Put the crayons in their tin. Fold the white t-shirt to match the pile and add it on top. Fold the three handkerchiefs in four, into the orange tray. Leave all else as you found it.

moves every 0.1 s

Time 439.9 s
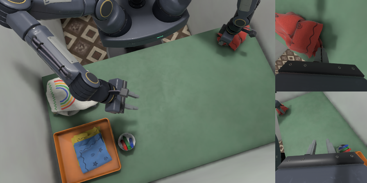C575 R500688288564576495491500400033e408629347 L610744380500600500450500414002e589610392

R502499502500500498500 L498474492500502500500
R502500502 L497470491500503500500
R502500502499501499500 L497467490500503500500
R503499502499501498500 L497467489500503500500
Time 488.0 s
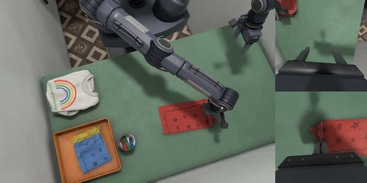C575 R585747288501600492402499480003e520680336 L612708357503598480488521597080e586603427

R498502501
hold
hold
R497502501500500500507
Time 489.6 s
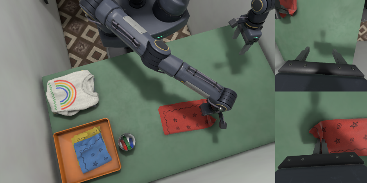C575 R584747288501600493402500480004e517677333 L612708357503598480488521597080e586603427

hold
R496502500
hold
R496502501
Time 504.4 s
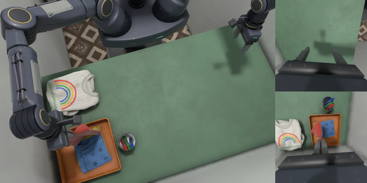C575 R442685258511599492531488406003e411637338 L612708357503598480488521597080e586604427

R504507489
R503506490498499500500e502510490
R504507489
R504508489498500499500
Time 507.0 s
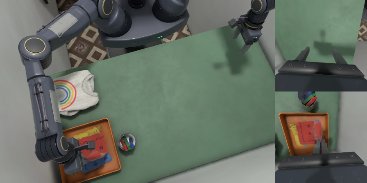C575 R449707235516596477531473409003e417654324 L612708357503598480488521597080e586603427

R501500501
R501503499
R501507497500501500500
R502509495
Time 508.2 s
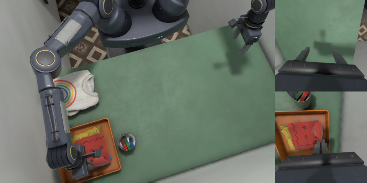C575 R451722230515597480530476408003e422663318 L612708357503598480488521597080e586604428

R498512506504501502500
R499512508505501502500
R498511510505500502500
R497509511505500501500
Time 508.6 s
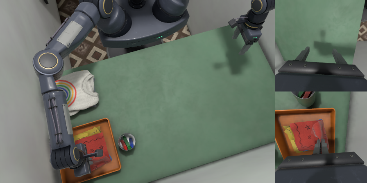C575 R450727233512598487529484406003e423665317 L612708357503598480488521597080e586604428

R496508512505501501500
R496508514506501502500
R496507515505500502500
R496506514505500501500
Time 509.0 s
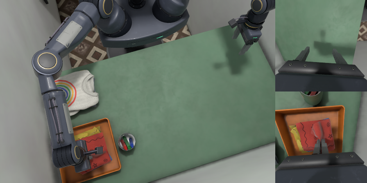C575 R448731239510599494529492405003e422666317 L612708357503598480488521597080e586604428

R496505514505500501500
R496505515504499501500
R496504514503499501500
R497504512503500501500
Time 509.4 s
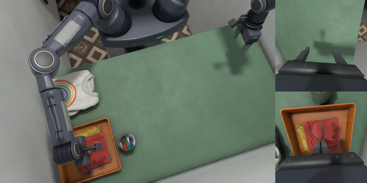C575 R447733245508600500530498404003e419665319 L611708357503598480488521597080e586604428

R498503509503500501500
R498502506
hold
hold
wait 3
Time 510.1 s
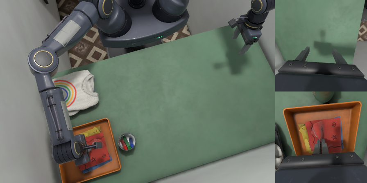C575 R446735246507600503530500404003e419665319 L612708357503598480488521597080e586604428

R500499501500500500540
R500499501500500500540
R500499501500500500540
R500499501500500500540
R500499501500500500540
R500499501500500500540
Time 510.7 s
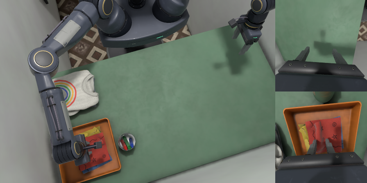C575 R446735246508600503530500404037e419665319 L612708357503598480488521597080e586604428

R500499501500500500540
hold
hold
hold
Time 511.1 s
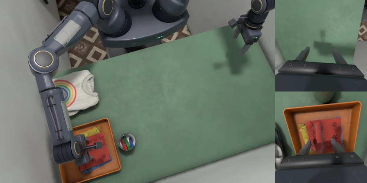C575 R446734246508600503530500404070e419665319 L612708357503598480488521597080e586604428

hold
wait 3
R501499502500501500470
R502499502500503501500
R503498502500505501500
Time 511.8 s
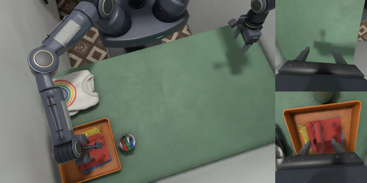C575 R446735247507600503527501404070e419665319 L611708357503598480488521597080e586604428

R505498502499507501500e499500500
R506498502499508502500
R507498502500509502500
R508497502500510502500
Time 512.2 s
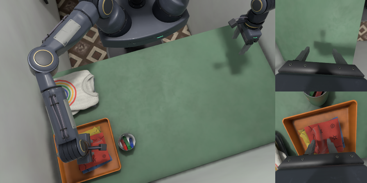C575 R449734247505600502514501401040e419664319 L612708357503598480488521597080e586603427

R507498502500510502500
R506498502499510502500
R507499503499510502500
R506501503500508502500
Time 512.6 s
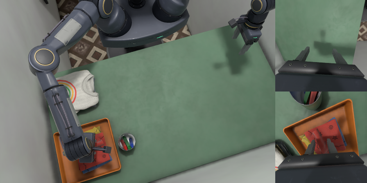C575 R452734248501600500499500400040e421662319 L612708357503598480488521597080e586603427

R505504502500506501500
R504506502500505501500
R503506502500503501500
R501505501500502500500
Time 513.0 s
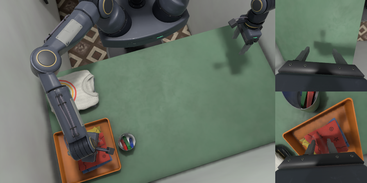C575 R454736248500600500492500400040e422662318 L612708357503598480488521597080e586603427

R500503501
R500501501
hold
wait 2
R500500501
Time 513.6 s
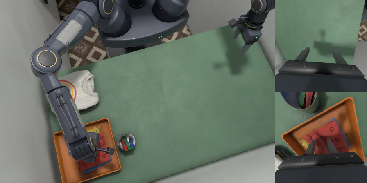C575 R454737248500600500492500400040e422663318 L612708357503598480488521597080e586603427

R500501501
R500503501
R499505501
R499507501
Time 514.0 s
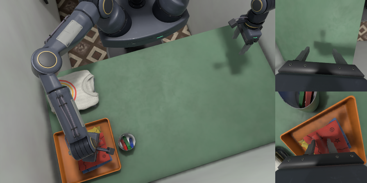C575 R454739248500600500492500400040e422664318 L612708357503598480488521597080e586603427

R500507501
R500507501
R500507501
R500507501e500508498
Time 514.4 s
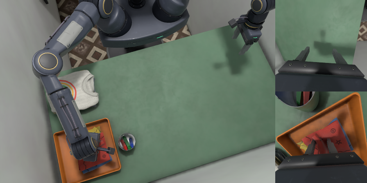C575 R454743248500600500492500400040e422665318 L612708357503598480488521597080e586603427

R500506501
R500504501
hold
R500501501
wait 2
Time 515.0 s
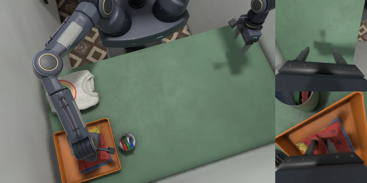C575 R454744248500600500492500400040e422667317 L612708357503598480488521597080e586603427

R500501501500500501509
R500501502
R500501503500500500500
R500500503
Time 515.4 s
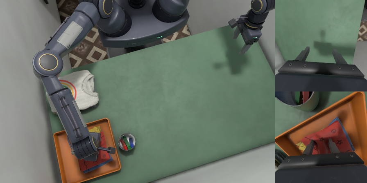C575 R454745249500600501492501400049e422667317 L612708357503598480488521597080e586603427

R500500503
R500500503
hold
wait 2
R500500502500500500509
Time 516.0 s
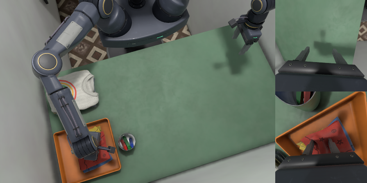C575 R454744249500600501492501400049e421666318 L612708357503598480488521597080e586603427

hold
R500499503
R500499503
R500500503
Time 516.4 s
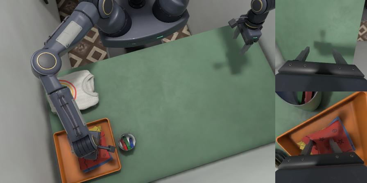C575 R454744250500600501492501400058e420666318 L612708357503598480488521597080e586603427

hold
hold
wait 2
R501500502500500500509
hold
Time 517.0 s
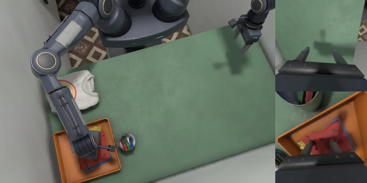C575 R454745251500600501492501400058e420666318 L612708357503598480488521597080e586603427

R500499503
R500499503
R500500503
hold
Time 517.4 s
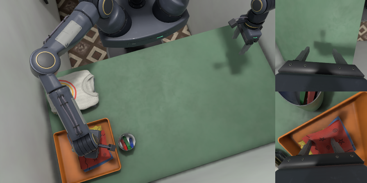C575 R454744251500600501492501400067e420665319 L612708357503598480488521597080e586603427

hold
hold
R500498501
R500496501
R500492501
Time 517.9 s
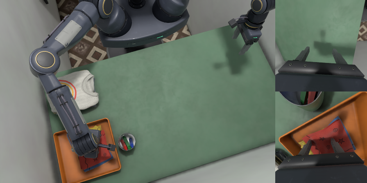C575 R454744252500600501492501400067e420665319 L612708357503598480488521597080e586603427

R500489501
R500488501499499500500
R499488500499498500500
R497490500500495500500
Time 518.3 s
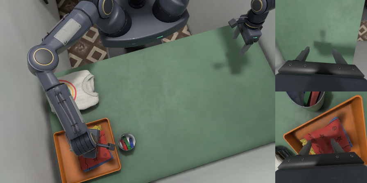C575 R454739252500600500494500400067e419662320 L612708357503598480488521597080e586603427

R496492500500492500500
R495494500500491500500
R494495499500490500500
R494495499500489500500
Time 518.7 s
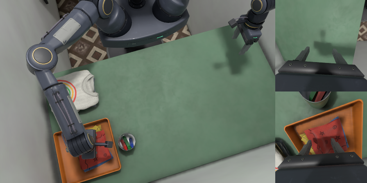C575 R452737251500600500509500400067e419661320 L612708357503598480488521597080e586603427

R494495499500489500500e498504500
R495495500500490500500
R496497500500491500500
R497497500500493500500
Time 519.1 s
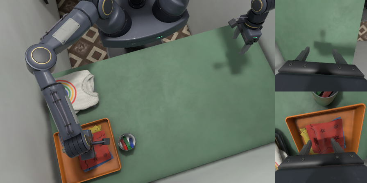C575 R449735250500600500524500403067e418662321 L612708357503598480488521597080e586604428

R498498500500496500500
hold
hold
hold
R500499501500499500481
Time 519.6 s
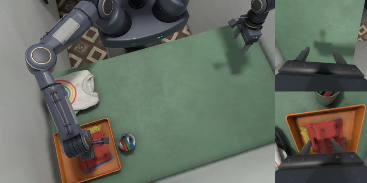C575 R449735250500600500526500403067e418662321 L612708357503598480488521597080e586604428

R501500500
R501501499500498500500
R502501498500497500500
R502501497500497500500
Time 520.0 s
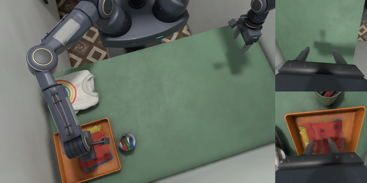C575 R450735249500600501530501404048e419663320 L612708357503598480488521597080e586604428

R502502497500497500500
R501501499500497500500
R500500500
hold
hold
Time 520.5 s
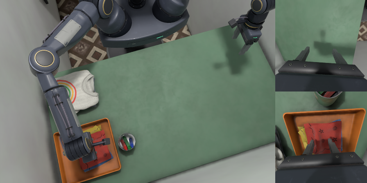C575 R450736248500600501533501405048e420664319 L612708357503598480488521597080e586604428

hold
R500500501
R500502501
R500504501
R500506501
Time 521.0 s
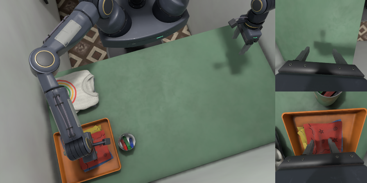C575 R450737248500600501533501405048e420664319 L612708357503598480488521597080e586604428

R500507501
R500508501
R500509501
R500508501
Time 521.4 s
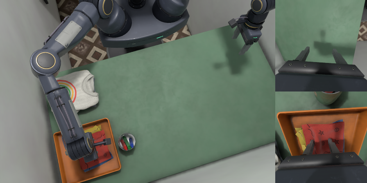C575 R450742248500600501533501405048e420666318 L612708357503598480488521597080e586604428

R500507501
R500506500
R500505500
R500502501
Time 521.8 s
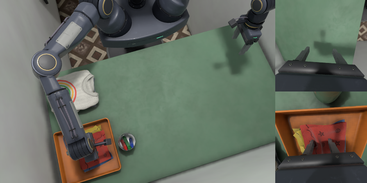C575 R450744248500600501533501405048e420668318 L612708357503598480488521597080e586604428

hold
R500500501
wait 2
R500499502500500500509
hold
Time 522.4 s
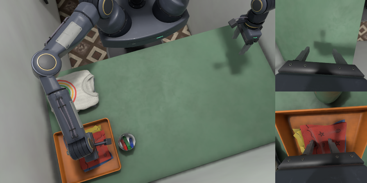C575 R450745248500600501533501405049e420668318 L612708357503598480488521597080e586604428

R499500502
R499500503
hold
R499500502
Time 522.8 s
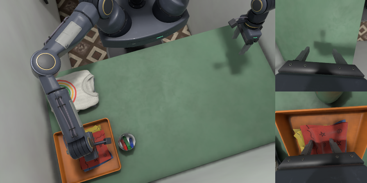C575 R450745249500600501533501405057e419668318 L612708357503598480488521597080e586604428

hold
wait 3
R500500502500500501509
hold
R499499502
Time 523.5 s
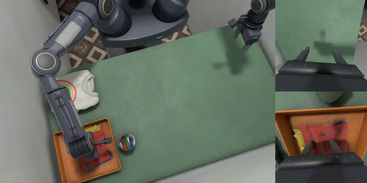C575 R450745249499600501533501405057e419667318 L612708357503598480488521597080e586604428

R499500503
hold
R500499502
hold
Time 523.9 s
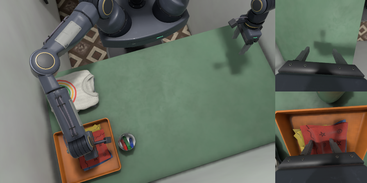C575 R450745250499600501533501405057e419667319 L612708357503598480488521597080e586604428

hold
hold
hold
R500500501
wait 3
R499500501500500500509
R499500502
hold
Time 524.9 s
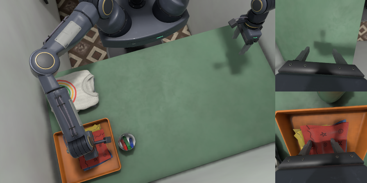C575 R449745250499600501533501405066e419667319 L612708357503598480488521597080e586604428

R499499503
Re497503501
R500500502
hold
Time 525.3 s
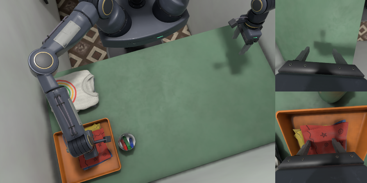C575 R449745251499600501533501405074e418667319 L612708357503598480488521597080e586603427

hold
R499498501
R499497501
R500494501
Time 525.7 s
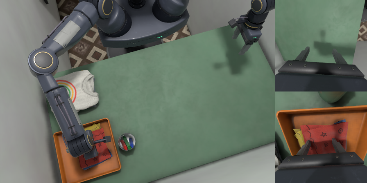C575 R449744251499600501533501405074e418667319 L612708357503598480488521597080e586603427

R500491501
R500489501
R500488501
R500487500
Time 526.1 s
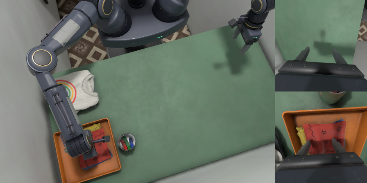C575 R449739251499600501533501405074e417665320 L612708357503598480488521597080e586603427

R499487500
R497488500
R496489500
R497490500
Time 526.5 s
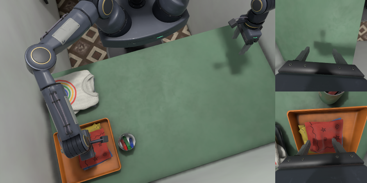C575 R448735250499600501533501405074e417662321 L612708357503598480488521597080e586603427

R497491500
R498493500
R499495501
hold
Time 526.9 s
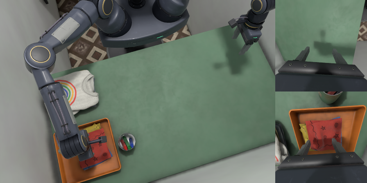C575 R447732250499600501533501405074e417661321 L612708357503598480488521597080e586603427

R500499501
hold
hold
R499499500500498500483
R499499499500497499500
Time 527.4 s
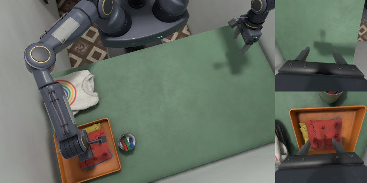C575 R447732250499600501534501406074e418661321 L612708357503598480488521597080e586603427

R499500497500495499500
R498501495499493500500
R498500494499491501500
R498500494500490500500
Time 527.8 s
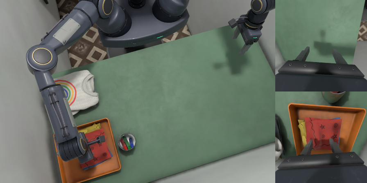C575 R446733247499600501545501411057e419662320 L612708357503598480488521597080e586603427

R497500493500490500500
R497500493500489500500
R497500493500489500500
R497500493499490500500
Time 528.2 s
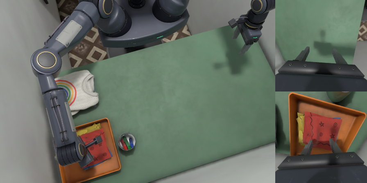C575 R445733244500600501559501419057e422665318 L612708357503598480488521597080e586603427

R497501494499490500500
R497501494500490500500e506510495
R498502494500491500500
R499504496500491500500
